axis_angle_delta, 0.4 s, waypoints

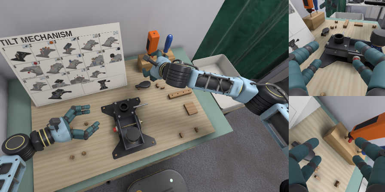R 641 -51 171, 76 0 -65, 49 -65 58, 59, tips 19 -38 131, 19 38 131, -19 38 131, -19 -38 131. L 492 247 125, 24 -94 -22, -97 -25 -1, 59, tips 19 38 131, 19 -38 131, -19 -37 132, -19 38 131. Base. Camera 253 182 692, 42 -25 -87, -33 -94 11

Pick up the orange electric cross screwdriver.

right position: 4.0 -3.1 0.9; rotation: 0.78 -0.37 -0.51 36.1; gripper: 6.0; thumb: 0.0 0.0 0.0; index: 0.0 0.0 0.0; middle: 0.0 0.0 0.0; ring: 0.0 0.0 0.0
left position: 0.0 0.0 0.0; gripper: 6.0; thumb: 0.0 0.0 0.0; index: 0.0 0.0 0.0; middle: 0.0 0.0 0.0; ring: 0.0 0.0 0.1
base: 0.0 0.0 0.0
